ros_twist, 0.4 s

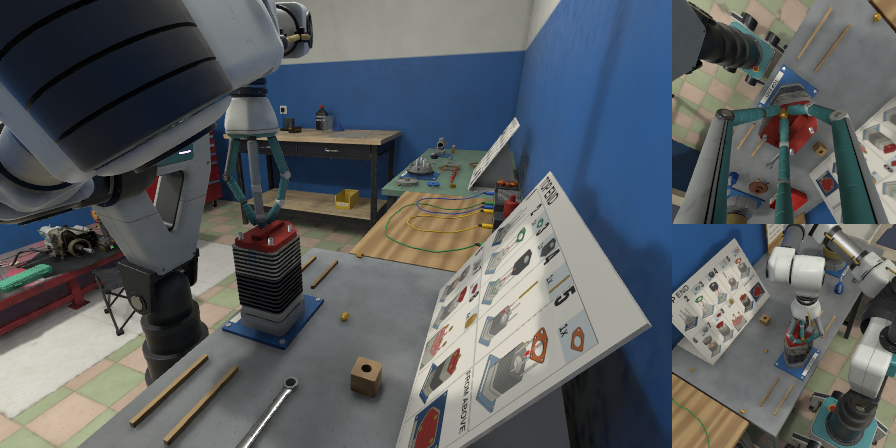R 269 14 185, 1 0 -100, 100 6 1, 12, tips 0 -13 200, 11 6 199, -10 6 200. Camera 612 -451 392, -37 86 -36, 92 39 -2

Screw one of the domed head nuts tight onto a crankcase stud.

twist: {linear: {x: 0.001, y: 0.002, z: -0.001}, angular: {x: 0.00, y: 0.01, z: -1.72}}
gripper: {position: 0.000}
thumb: {thumb_x: 0.000, thumb_y: 0.023, thumb_z: -0.010}
index: {index_x: -0.028, index_y: -0.016, index_z: -0.014}
middle: {middle_x: 0.030, middle_y: -0.017, middle_z: -0.014}
